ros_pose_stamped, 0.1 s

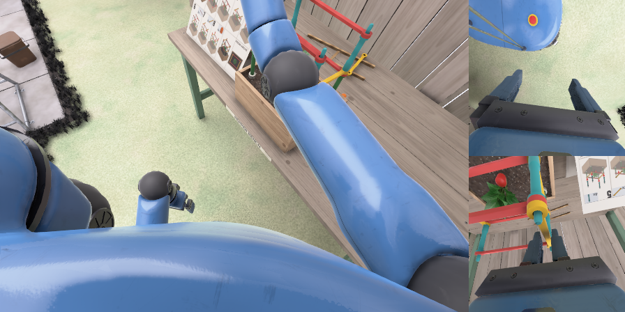R 727 16 1045, 43 -44 -79, 71 70 -1, 21. L 212 238 619, 0 0 -100, 0 100 0, 94. Base. Camera 91 12 1338, 43 9 -90, 19 -98 0
right_pose: {position: {x: 0.7270, y: 0.0163, z: 1.0448}, orientation: {x: 0.363, y: 0.874, z: -0.127, w: 0.296}}
right_gripper: {position: 0.0208}
left_pose: {position: {x: 0.2118, y: 0.2381, z: 0.6192}, orientation: {x: 0.000, y: -1.000, z: 0.000, w: 0.000}}
left_gripper: {position: 0.0940}
base: {forward: 0.0000, left: 0.0000, turn_left: 0.000}

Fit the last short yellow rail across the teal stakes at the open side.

right_pose: {position: {x: 0.7282, y: 0.0125, z: 1.0781}, orientation: {x: 0.363, y: 0.874, z: -0.127, w: 0.296}}
left_pose: {position: {x: 0.2116, y: 0.2381, z: 0.6193}, orientation: {x: 0.000, y: -1.000, z: 0.000, w: 0.000}}
base: {forward: 0.0001, left: -0.0001, turn_left: 0.000}
